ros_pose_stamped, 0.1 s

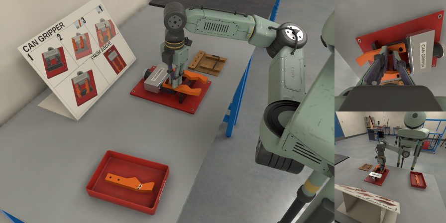R 658 -120 82, 0 0 -100, 100 -5 0, 14. Base. Camera 185 507 712, 44 -55 -71, -79 -62 -2
pose: {position: {x: 0.6580, y: -0.1198, z: 0.0823}, orientation: {x: -0.726, y: -0.688, z: -0.001, w: 0.001}}
gripper: {position: 0.0140}
base: {forward: 0.0000, left: 0.0000, turn_left: 0.000}

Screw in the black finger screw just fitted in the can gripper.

pose: {position: {x: 0.6594, y: -0.1199, z: 0.0822}, orientation: {x: -0.626, y: -0.780, z: -0.001, w: 0.002}}
gripper: {position: 0.0081}
